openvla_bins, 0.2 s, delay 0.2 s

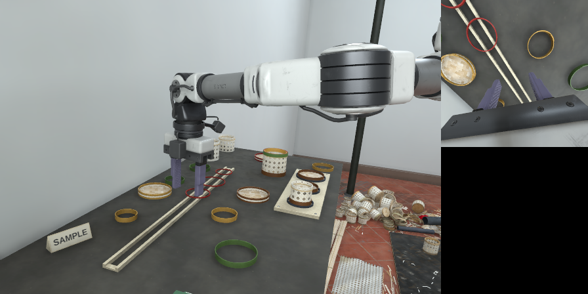R -76 91 783, -5 97 25, 80 19 -57, 59. Base. Camera 357, 5 -97 -25

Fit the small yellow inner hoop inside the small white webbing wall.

95 136 120 128 128 128 137 128 128 128
